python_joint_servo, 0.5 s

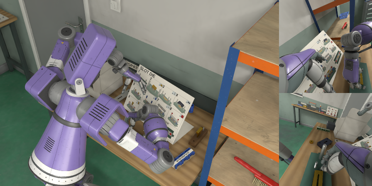R joints 46 50 -40 125 80 -72 -19, 312 -86 70, -27 7 -96, 25 97 0, 0, tips 15 39 124, 24 54 125, 6 54 125, -10 41 61. L joints 136 34 -109 117 -88 41 -139, 420 -38 241, -21 -11 -97, -66 75 6, 96, tips 15 12 123, 21 -106 124, 4 -106 125, -13 -107 122. Torso joints 441. Base. Camera -557 -883 1398, 57 47 -67, 63 -78 -1
right.servo_j([0.804, 0.865, -0.697, 2.183, 1.399, -1.263, -0.332])
right.gripper.move(0.000)
right.move_thumb(0.015, 0.039, 0.124)
right.move_index(0.024, 0.054, 0.125)
right.move_middle(0.006, 0.054, 0.125)
right.move_ring(-0.010, 0.041, 0.061)
left.servo_j([2.372, 0.587, -1.901, 2.048, -1.540, 0.724, -2.425])
left.gripper.move(0.096)
left.move_thumb(0.015, 0.012, 0.123)
left.move_index(0.021, -0.106, 0.124)
left.move_middle(0.004, -0.106, 0.125)
left.move_ring(-0.013, -0.107, 0.122)
torso.move(0.441)
base.move(0.000, 0.000, 0.000)

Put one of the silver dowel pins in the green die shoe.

right.servo_j([0.783, 0.879, -0.690, 2.227, 1.343, -1.223, -0.335])
right.move_thumb(0.016, 0.041, 0.123)
right.move_index(0.024, 0.053, 0.124)
right.move_middle(0.006, 0.053, 0.124)
